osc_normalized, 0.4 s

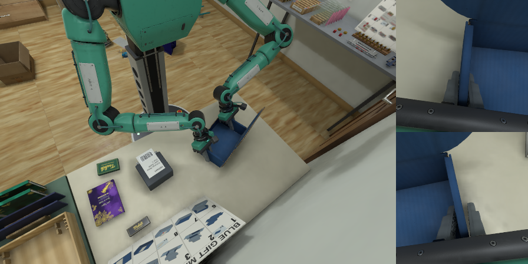R 560 -65 828, 55 3 -83, 22 -97 12, 19. L 497 155 823, 48 17 -86, 23 -97 -6, 11. Base. Camera 749 -364 1613, -36 37 -86, 61 79 9

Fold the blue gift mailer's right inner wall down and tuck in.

[0.003, 0.001, -0.079, 0.000, 0.000, 0.000, 0.69, -0.002, 0.000, 0.001, 0.000, 0.000, 0.000, 0.85, 0.000, 0.000, 0.000]
